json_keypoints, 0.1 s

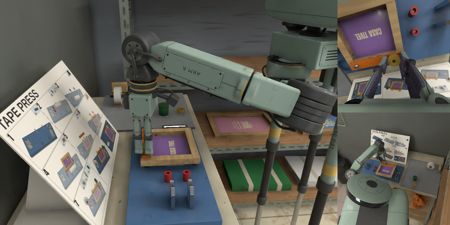R 716 67 944, 0 0 -100, 47 88 0, 29. Base. Camera 864 661 1311, -31 -86 -42, -94 34 0
{"arm": {"points": [715.3, 67.5, 1063.7, 703.8, 45.4, 943.8, 727.2, 88.9, 943.7]}, "base": [0.0, 0.0, 0.000]}

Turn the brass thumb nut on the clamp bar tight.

{"arm": {"points": [715.4, 67.6, 1063.7, 701.5, 41.0, 943.8, 729.8, 93.5, 943.7]}, "base": [0.0, 0.1, 0.000]}
